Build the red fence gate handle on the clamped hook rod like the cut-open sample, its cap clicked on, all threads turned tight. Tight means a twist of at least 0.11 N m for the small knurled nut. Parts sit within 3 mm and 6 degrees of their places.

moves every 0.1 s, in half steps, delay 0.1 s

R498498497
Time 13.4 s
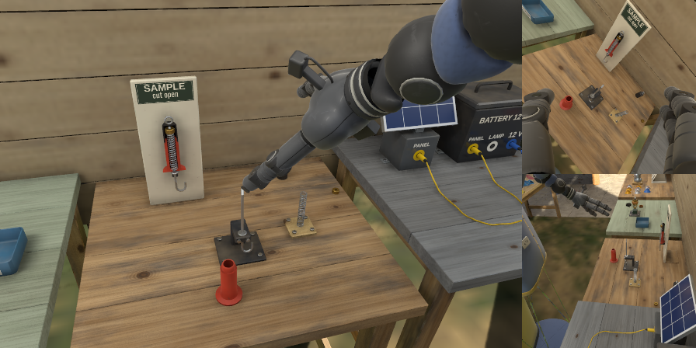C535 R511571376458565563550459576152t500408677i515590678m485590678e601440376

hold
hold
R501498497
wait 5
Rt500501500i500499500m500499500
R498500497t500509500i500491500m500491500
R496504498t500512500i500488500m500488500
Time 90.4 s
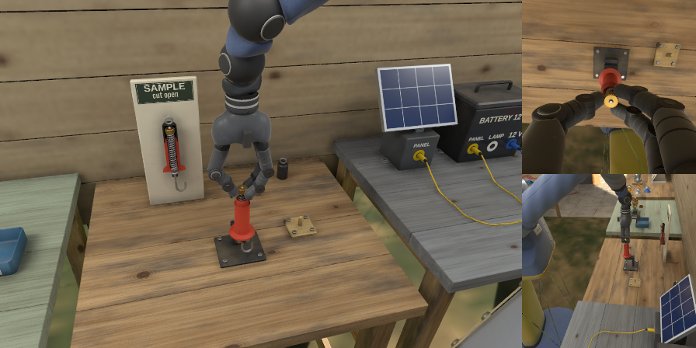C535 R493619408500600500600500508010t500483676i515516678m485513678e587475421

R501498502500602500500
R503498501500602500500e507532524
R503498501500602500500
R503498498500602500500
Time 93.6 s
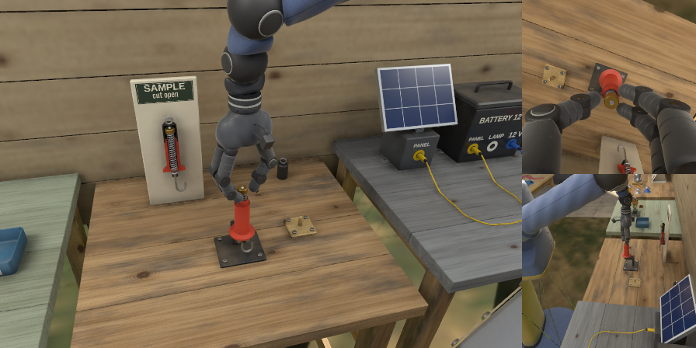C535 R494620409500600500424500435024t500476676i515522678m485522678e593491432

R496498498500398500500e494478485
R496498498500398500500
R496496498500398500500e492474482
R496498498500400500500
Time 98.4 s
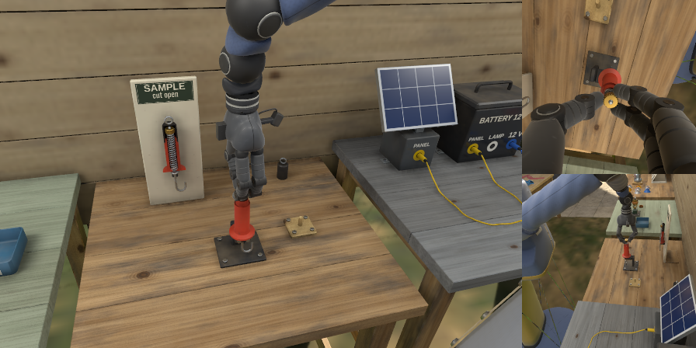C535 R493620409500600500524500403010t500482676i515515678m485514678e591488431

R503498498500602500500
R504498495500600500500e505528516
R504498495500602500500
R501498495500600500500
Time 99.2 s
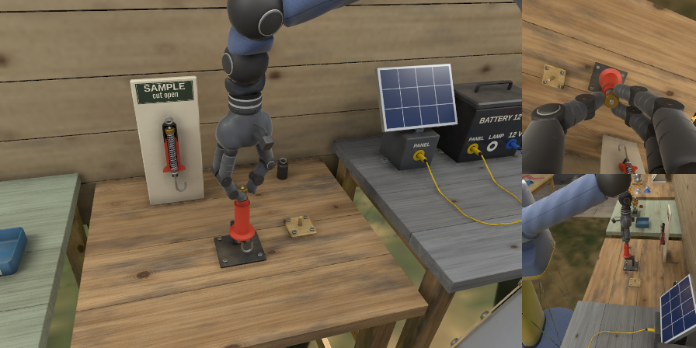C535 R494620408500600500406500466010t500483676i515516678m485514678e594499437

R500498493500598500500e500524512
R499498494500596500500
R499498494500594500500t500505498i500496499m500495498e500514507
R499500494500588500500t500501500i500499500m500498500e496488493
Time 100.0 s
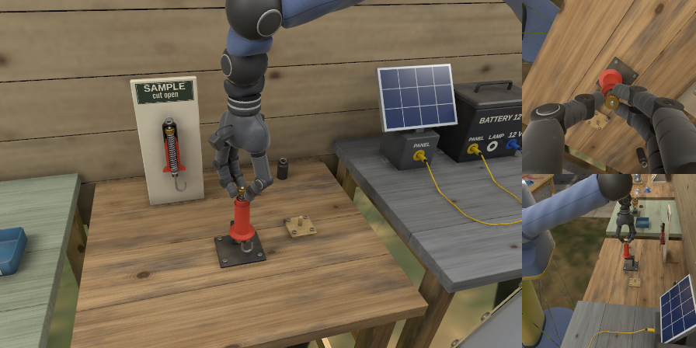C535 R494620407500600500422500563014t500481676i515517677m485518679e594500437

R502498499500412500500i500506500m500505500
R499498498500402500500i500505501e496478489
R496498498500402500500i500502500
R497496499502404499500e495476487
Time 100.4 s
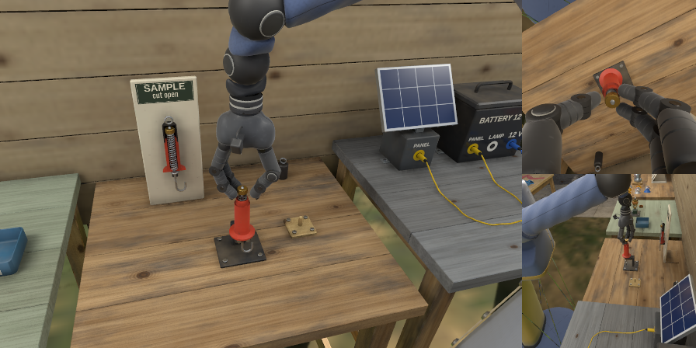C535 R494620408500600499400500505024t500477676i515523678m485523678e593495435

R500496500502408499500i500499500
R500498500500410500500t500499500e501496497
R497498499500410500500
R497498499500406500500
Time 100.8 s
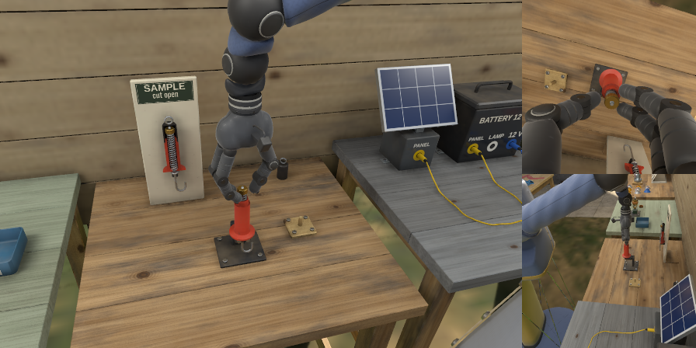C535 R494620408500600500419500441024t500476676i515523678m485523678e593492433

R496496498500402500500e492480486
R496498498502400499500
R496498498502400499500t500503500i500497500m500496500e490476483
R497498499500418500500t500504500i500495500m500494500
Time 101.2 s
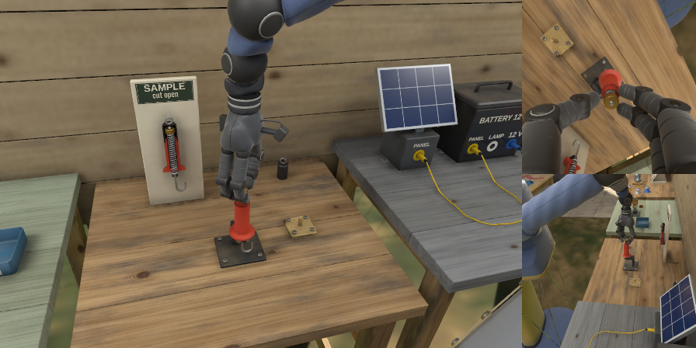C535 R494620409500600500477500403025t500476676i515523678m485523678e591487430

R499496498500442500500t500504500
R499498498500468500500t500504500i500495500m500494500
Rt500504500i500495500m500494499
Rt500504500i500495500m500500499
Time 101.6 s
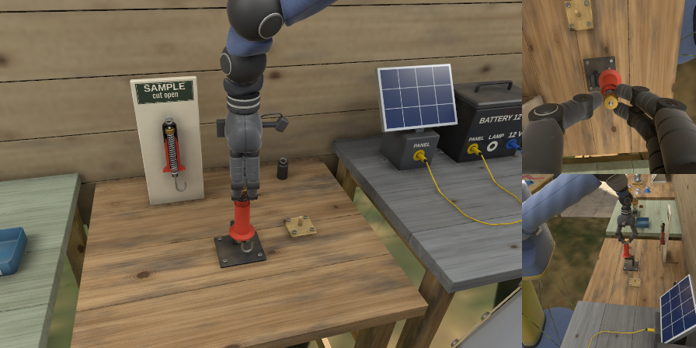C535 R493620409500600500514500401015t500480676i515518678m485517679e591485429

Rt500499500i500495500
R501498497500502500500t500503499i500498499m500496499
R501498497500516500500t500509496i500494497m500490497e498502501
R499498498502534499500t500514494i500491496m500487496
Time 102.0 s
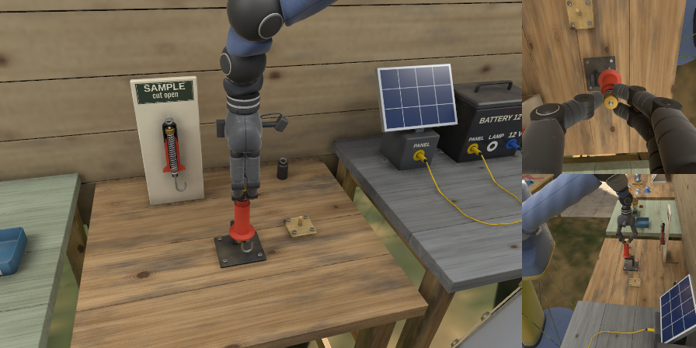C535 R494620409500600499513499401011t500482677i515514678m485517678e591485429

R501498497502550499500t500516494i500490496m500486495
R501496497500560500500t500515494i500490496m500486495
R501496497500564500500t500516493m500485494e506522515
R501496497500564500500t500517493i500489495m500484494
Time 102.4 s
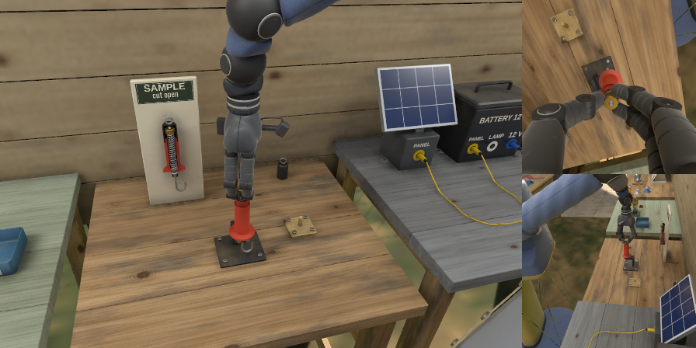C535 R494620409500600500475500403008t500484676i515513677m485516678e592488431

R500496496500564500500t500515494i500490496m500485495e504518511
R500496496500564500500t500514494m500486495
R500498496500564500500
R500498496500564500500e504518511
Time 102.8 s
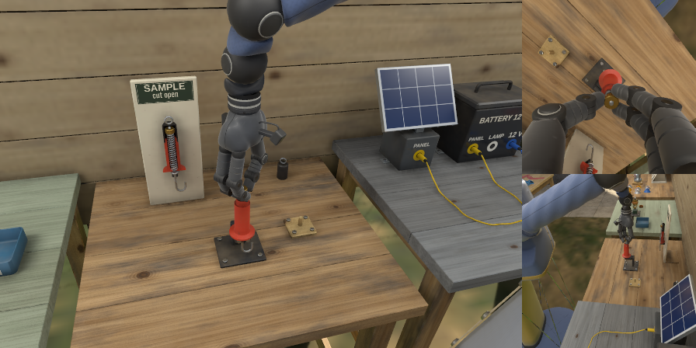C535 R494620409500600499434500425008t500484676i515513677m485515678e593492433

R500496496500564500500t500515493m500485494
R500496496502564499500
R500498496500564500500t500517492i500489495m500483493
R498498497500562500500t500519491i500488495m500481492e503518510
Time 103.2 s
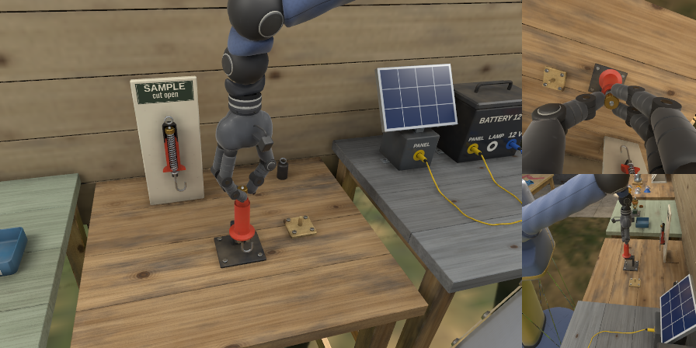C535 R494620408500600500410500457008t500484676i515512677m485516678e593494435

R499496498500548500500t500521490m500479491
R500496500502532499500t500520490i500491496
R500496500500524500500i500493496
R498496501500522500500
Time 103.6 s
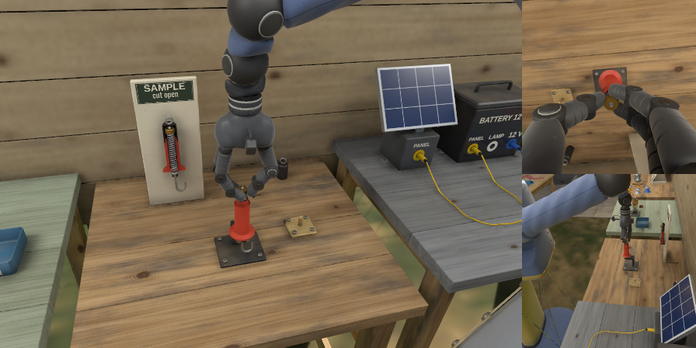C535 R494620407500600500400500492006t500484676i515509676m485517679e594497436

R499498498500498500500
hold
hold
hold
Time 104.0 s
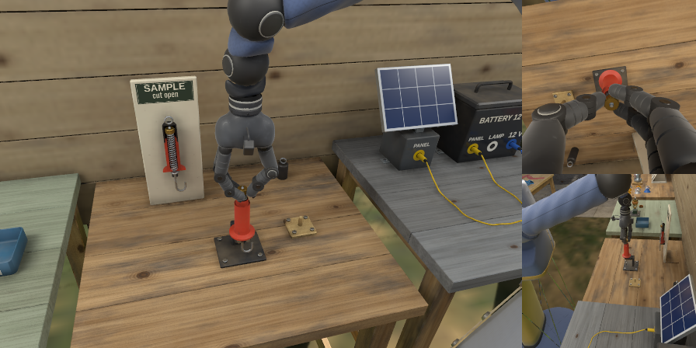C535 R494620407500600500400500493006t500484675i515509676m485517679e594498436

hold
Rt500516493i500494498m500481493
Rt500506498i500498499m500493498
Rt500499500i500501500m500501500
Rt500498500i500502500m500502500
Rt500497500i500503500m500503500
Rt500497500i500504500m500503500
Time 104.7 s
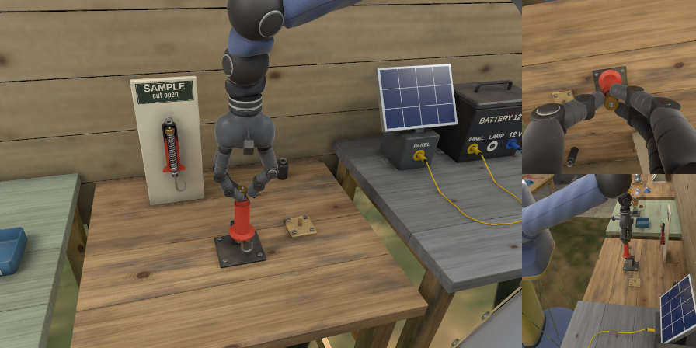C535 R494620407500600500400500493011t500482676i515511677m485519679e594498436

Rt500494500i500510500m500504499
Rt500496500i500512501m500502499
Ri500511501
Ri500504501
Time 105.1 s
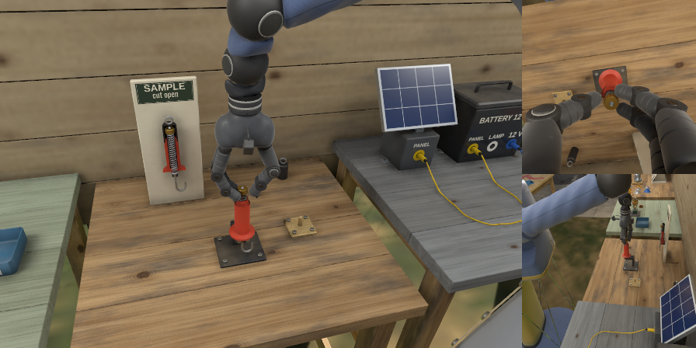C535 R494620408500600500400500493023t500477676i515521677m485523678e594498436

Ri500500501
hold
R501498497502498499500
R499498498502486499500i500499500
R500498500502470499500
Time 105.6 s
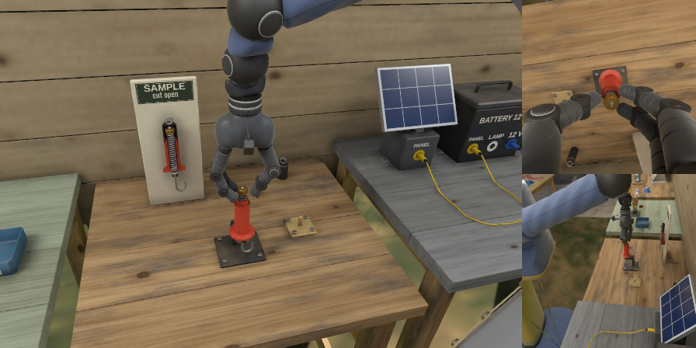C535 R494620408500600500400500492024t500477676i515523678m485523678e593497436

R498496501500442500500e500484493
R498496501500416500500
R497494499500404500500
R499496498502400499500e496476486
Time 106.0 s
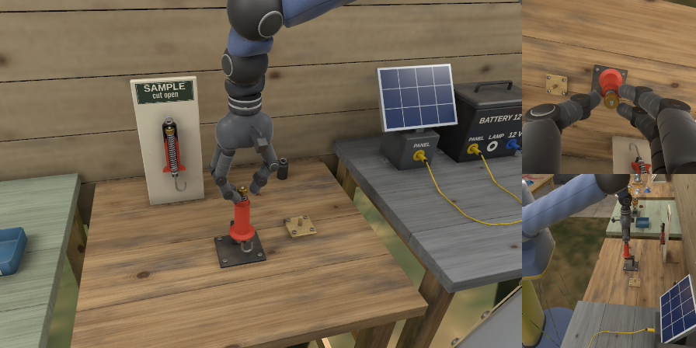C535 R494620408500600500415500447024t500477676i515523678m485523678e593493434

R497496499502408499500t500504501i500495500m500495500
R497496499500428500500
R499498498500452500500t500504500i500495500m500495500e499490494
R499498498500476500500t500506500i500495500m500495500
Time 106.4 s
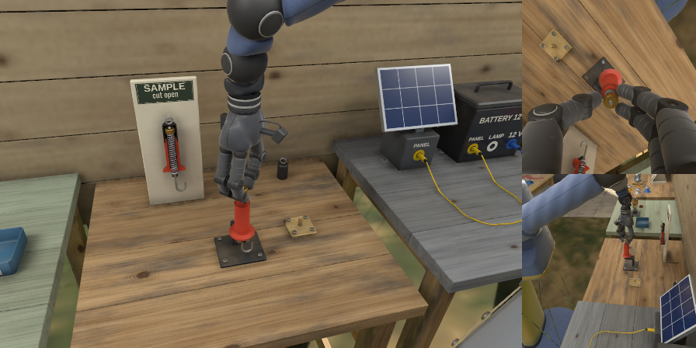C535 R494620409500600500460500408017t500480677i515519678m485519678e592489431

Ri500495500m500499500
Rt500501500i500495500m500501500
Rt500504498i500498499m500497499
R501498497500508500500t500511495i500493497m500490497
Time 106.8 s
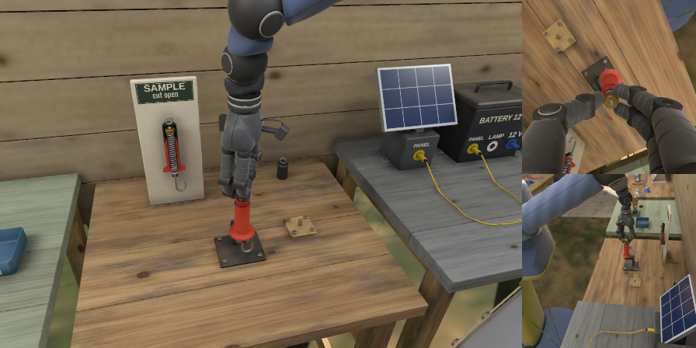C535 R494620409500600500466500406012t500482677i515515679m485518678e592488431

R501498497500524500500t500517493i500489495m500486495
R500498496500540500500t500517493i500488495m500486495
R500496496500552500500m500485494
R500496496500560500500t500518492i500489495m500484494e501516509
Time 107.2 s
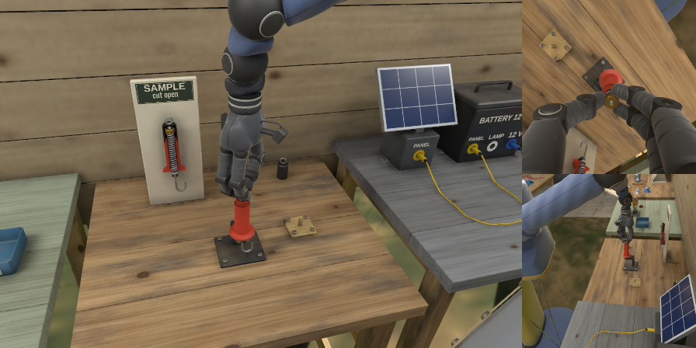C535 R494620409500600500443500418008t500484676i515512677m485517678e593491433

R500498496500564500500t500520491i500488495m500483493
R500496496502564499500t500521490i500487494m500481492
R498496497502564499500t500522489i500489495m500480491e501518509
R496496498500564500500i500491496m500478491
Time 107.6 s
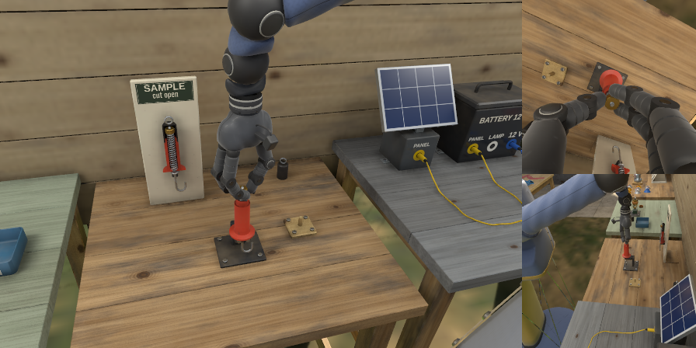C535 R495620408500600500412501452005t500485676i515508676m485518678e593494434

R497496499500564500500i500493497
R497496499500558500500e502514508
R499498498500484500500
Ri500496498m500476490
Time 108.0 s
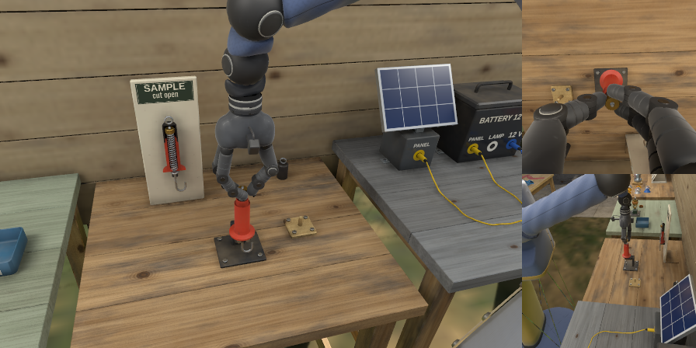C535 R495620408500600500403500474005t500485676i515506675m485519679e593496435

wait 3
Rt500514494i500497499m500484494
Rt500503499i500499500m500496499
Rt500499500i500501500m500501500
Rt500498500i500502500m500502500
Rt500497500i500504500m500503500
Rt500495500i500509501m500505500
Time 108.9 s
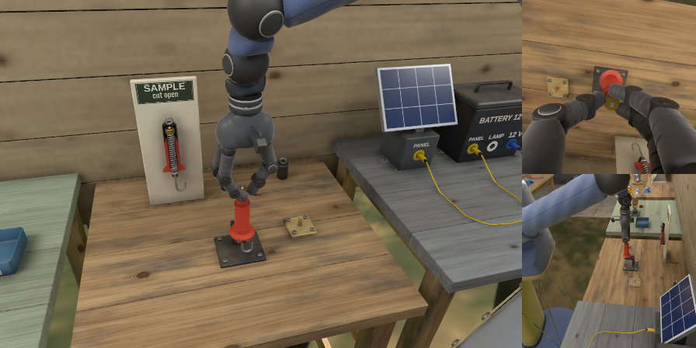C535 R495620408500600500406500466009t500483676i515508676m485521679e593495435

Rt500493500i500515502m500506499
Ri500517502m500503499
Ri500511501m500499499
Ri500503501m500498500
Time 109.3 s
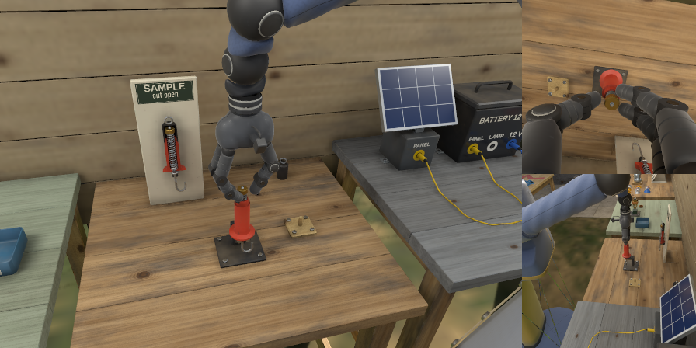C535 R495620408500600500406500466026t500476676i515523677m485526678e593495435

Ri500499500m500498500
Ri500498500
R499494498t500493500i500505500m500506500
R499482498t500487500i500512500m500512500
R502466503502494499500m500511500
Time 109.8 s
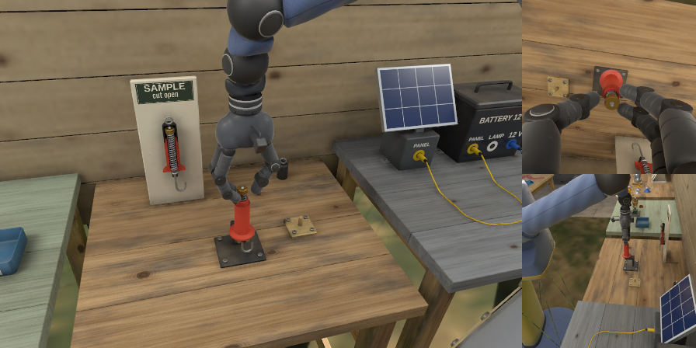C535 R495619408500600500406500466033t500472676i515527678m485527678e594495435

R505448516503484501500
R509442532504470502500
R517450553508452502500e543462486
R524468567513438502500e544466488
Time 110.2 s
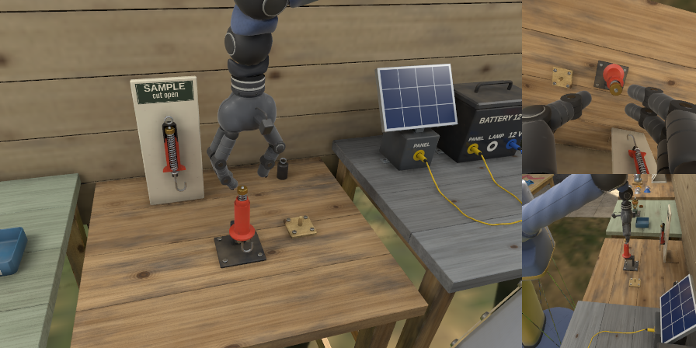C535 R496609413499600502413500451051t500463676i515536678m485536678e600488432

R523484570514428501500e542476492
R521496567513422499500e537484496
R521506567515420498500e534490499
R520510565517422497500e532494500
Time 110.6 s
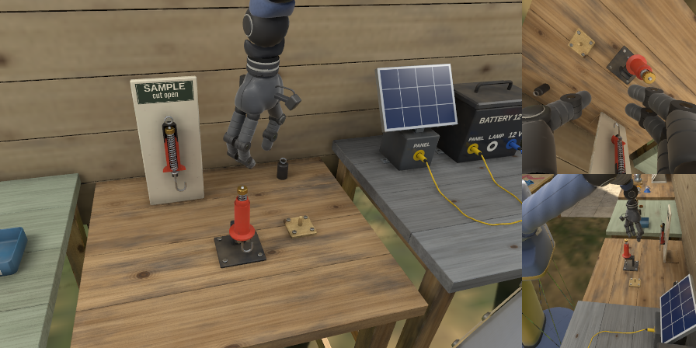C535 R501607429495599510450506414051t500463676i515536678m485536678e609483431

R520516562518422494500e529498502
R520518562518422494500e526500501
R520520562518422492500
R520522562520422491500
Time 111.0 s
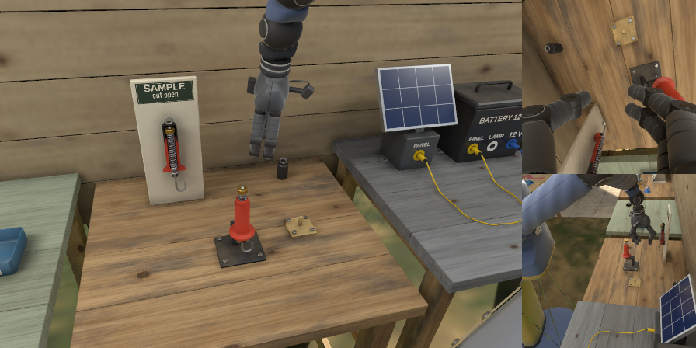C535 R505611443490598517504517402051t500463676i515536678m485536678e614482431

R520524562519422489500e519506505
R520526562518422487500e516506504
R519528561520422486500e514506504
R518530559519424484500e510508506
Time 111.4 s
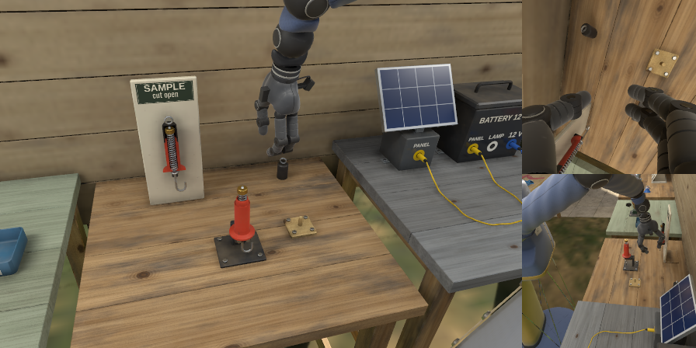C535 R509617457487596523558526423051t500463676i515536678m485536678e618482431

R518530559519424484500e509510507
R518532559519424482500e504510507
R520534558519424482500e500512507
R517536557518424480500e497512506
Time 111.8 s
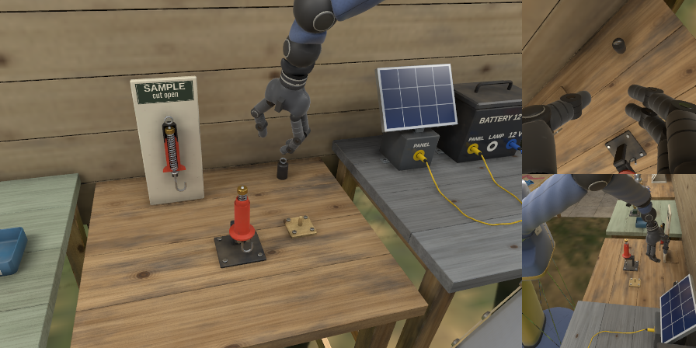C535 R513624471484595528592524470051t500463676i515536678m485536678e618483432

R517538557518424480500e493514509
R517540557518428480500e497526515
R519544561517434481500e520558534
R521550559513444483500e538590549
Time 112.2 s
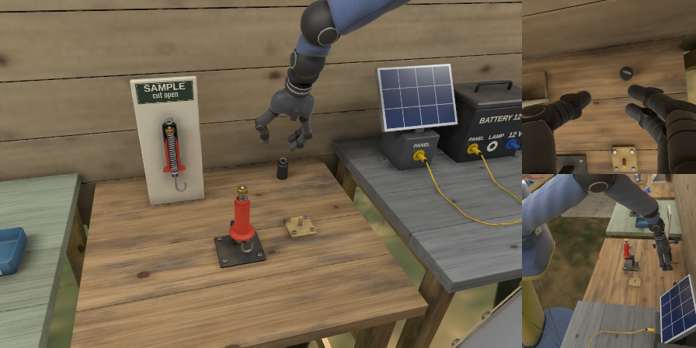C535 R517633484482594531596510524051t500463676i515536678m485536678e619489435

R518552550509462488500e541600550
R511544535505478492500e533590541
R505532520504490495500e522568529
R501520509503496498500e513546518
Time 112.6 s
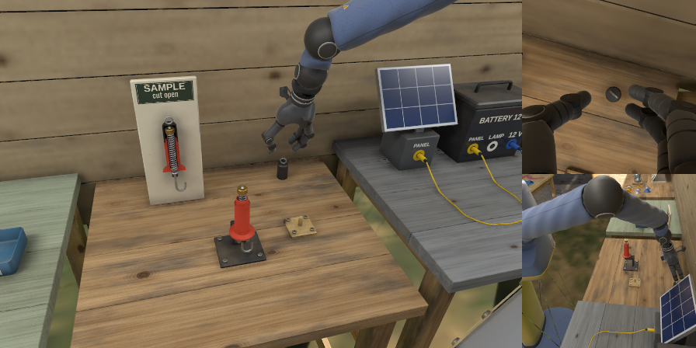C535 R520644494482594530588501548051t500463676i515536678m485536678e626506443

hold
R501500497
hold
hold
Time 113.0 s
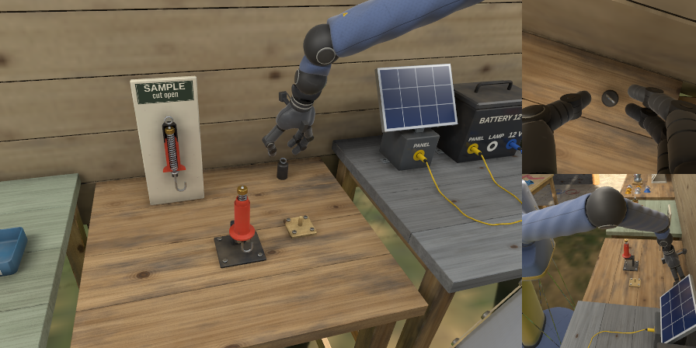C535 R520646495482593531587500549051t500463676i515536678m485536678e626508444

R499510498t500505500i500496500m500495500e509532511
R499524498e518558519
R501544497i500496500e524582525
R501552497501500502500i500499500e527594526
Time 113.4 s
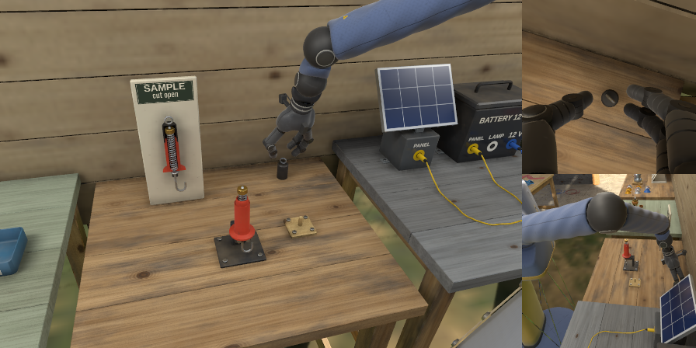C535 R520650495483593531587500549043t500467676i515533678m485532678e629517447

R501554497t500506499i500495499m500495499e522590522
R501546497t500502500i500499500m500498500e511566514
R500534496t500507498i500495499m500495499
R498522497t500497501i500500501m500502501
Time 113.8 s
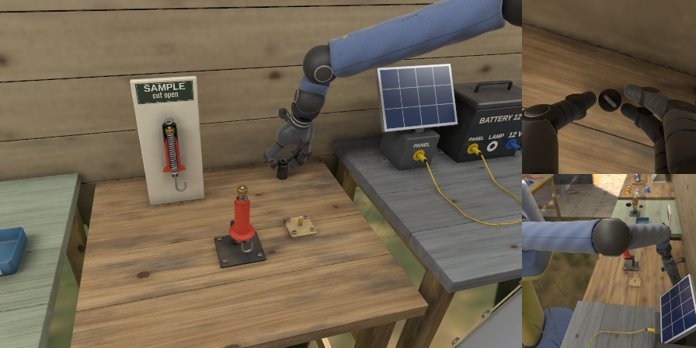C535 R521661495482593531587501549037t500471676i515530677m485529678e632531450

Ri500501501
R501502497t500496501
R501498497m500501500
Rt500505500i500495500m500494500
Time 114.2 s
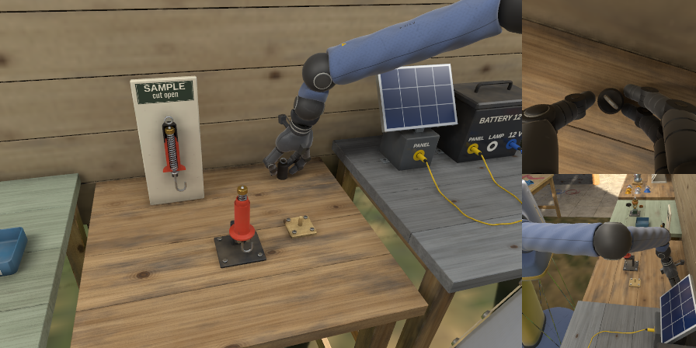C535 R521663494482593531587501549040t500468677i515530678m485530678e632532450

hold
Rt500505500i500495500m500494500
Rt500505500i500495500m500494500
Rt500505500i500495500m500494500
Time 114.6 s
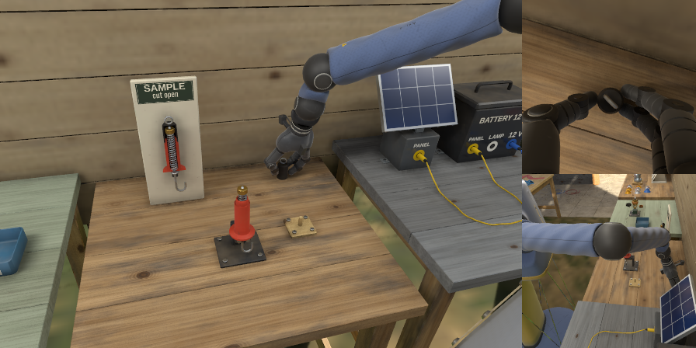C535 R521663494482593531587501549029t500473677i515525678m485524679e632532450

Rt500499500i500495500m500499500
Rt500504498i500498499m500496498
Rt500510497i500494498m500492497
Rt500515495i500492497m500490496
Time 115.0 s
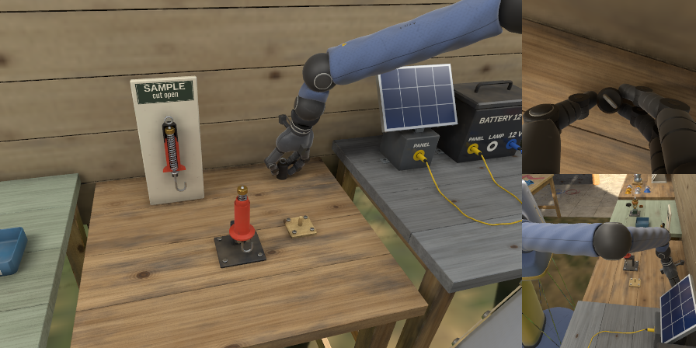C535 R521663494482593531587501549026t500474677i515523678m485522678e632532450

hold
Ri500491497m500489497
hold
hold
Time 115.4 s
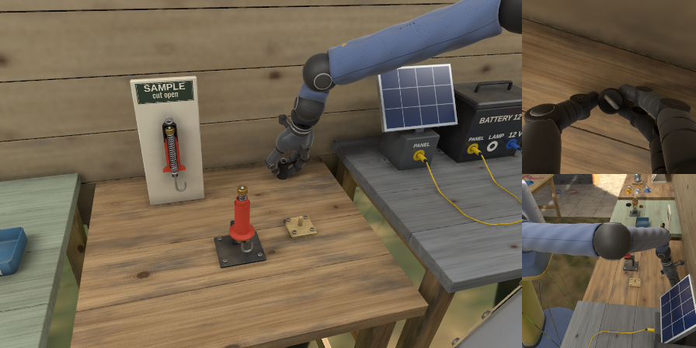C535 R521663494482593531587501549024t500476676i515522678m485522678e632532450

R500484496
R497470490
R492452467500498500500
R488442444499496498500
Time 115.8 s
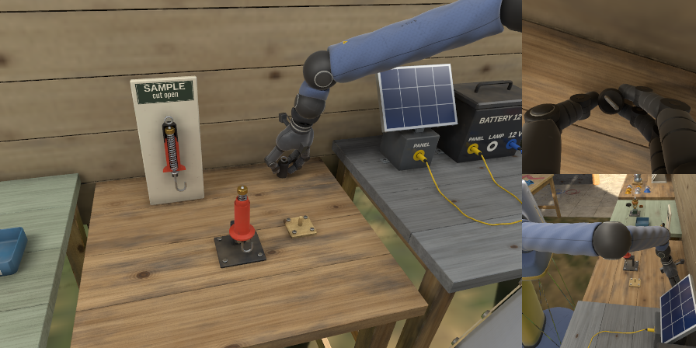C535 R520660493482593531587501549024t500476676i515522678m485522679e633529450

R484436426499490498500
R481436413499486498500t500514495i500490496m500488495e498458489
R481438409499484498500t500515495i500489496m500487495
R480438407499482498500
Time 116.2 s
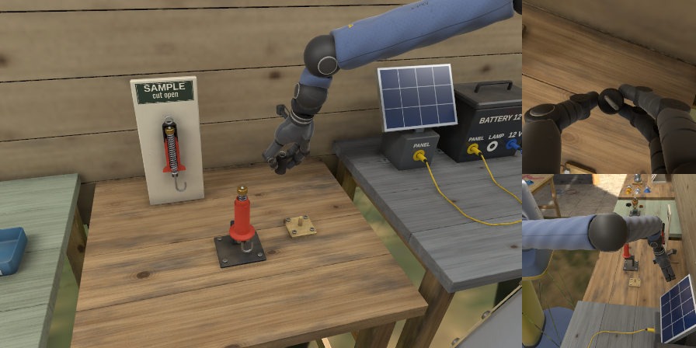C535 R517647477480593530583500555024t500476676i515522678m485522678e633519447

R480442407499482498500i500490497m500488496
R480442407499482498500
R480442407499480498500e495460487
R479442406496480498500e492458486
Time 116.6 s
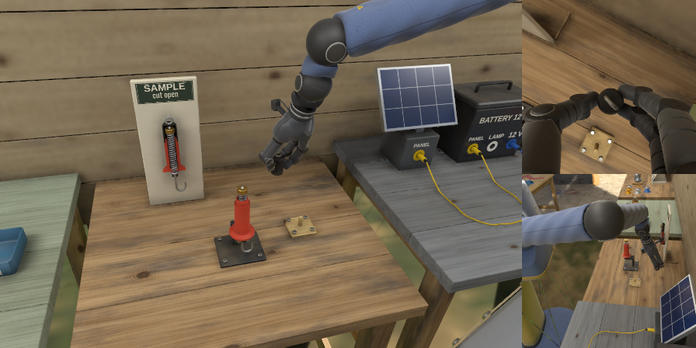C535 R514635458477593527575500566024t500476676i515522678m485522678e633511445

R479442406496480498500e489460486
R479442406499482498500
R479442406499482498500
R478444404499480498500
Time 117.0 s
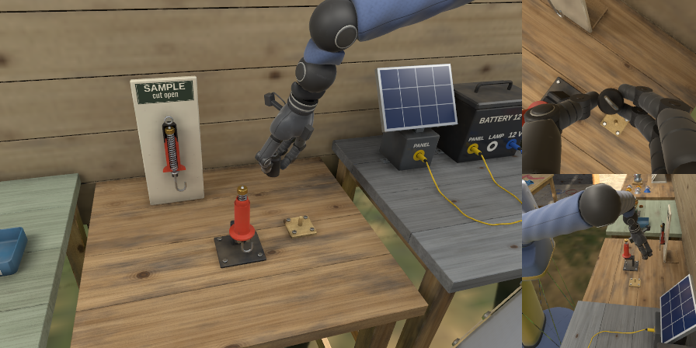C535 R510623439474594523566499575024t500476676i515522678m485522678e630501441

R478444404497482499500
R479446406497484499500e479458480
R480448412499488498500
R482454418499490498500
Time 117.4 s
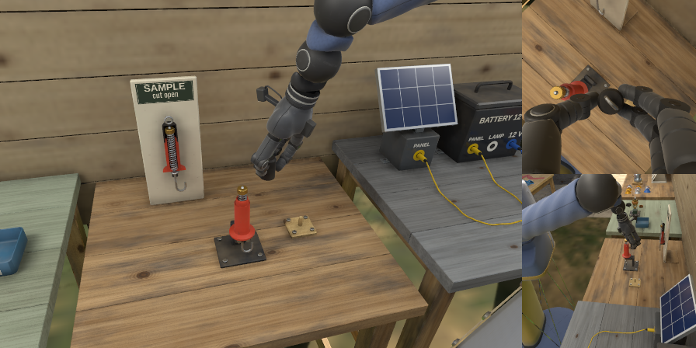C535 R506612419472594519556499583024t500476676i515522678m485522678e624491436

R485464439
R491478461
R496488481
hold
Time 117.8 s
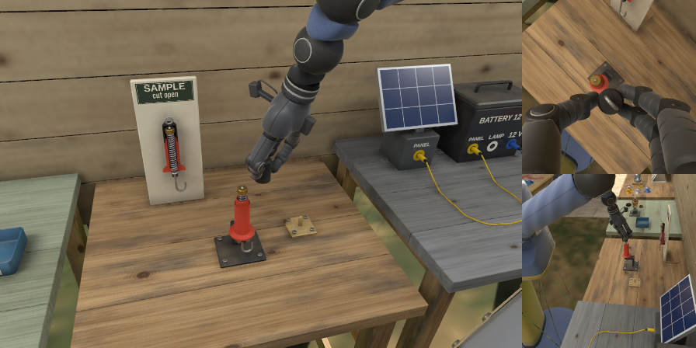C535 R504606408472594518553499585024t500476676i515522678m485522678e620487434

hold
hold
hold
R485498497
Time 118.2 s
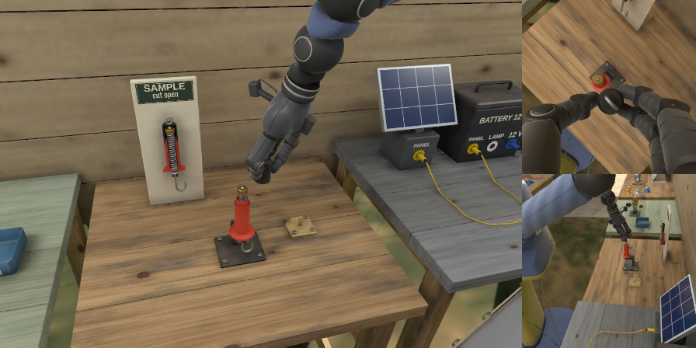C535 R504606408472594518553500585024t500476676i515522678m485522678e621487434

R470500497
R456506496
R452512493e453508502
R462520495500500500500e463512504
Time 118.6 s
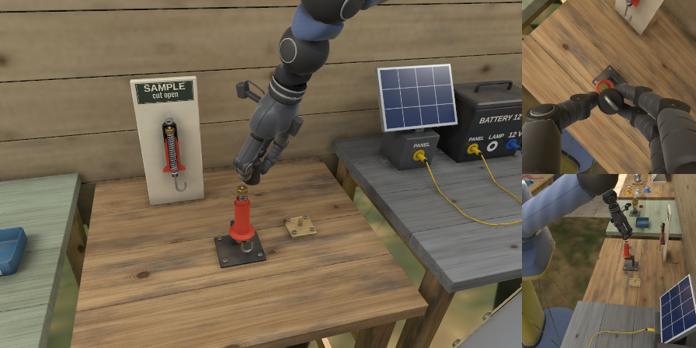C535 R496607408472594518553500585024t500476676i515522678m485522678e612488434

R481526495
R494532497
R499534498
R499530498
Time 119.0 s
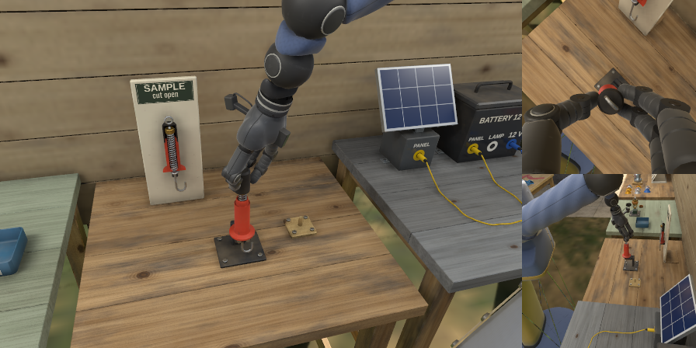C535 R494614407472594518553500585024t500476676i515522678m485522678e608492436

R498522497
R498514497
R501510497
R501506497
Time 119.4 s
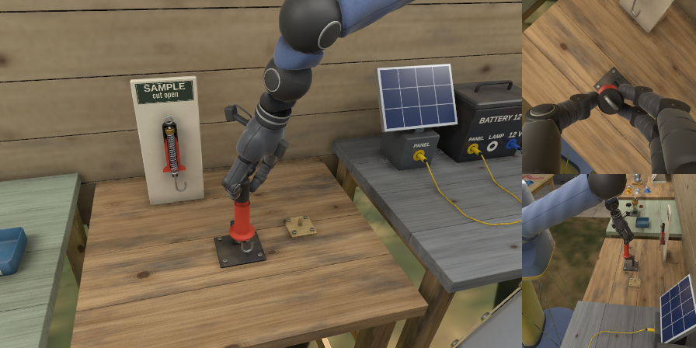C535 R493618407472594518553500585024t500476676i515522678m485522678e606494437

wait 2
Rt500520492i500486495m500484494
Rt500521492i500485495m500483494
R501502497
R500500496
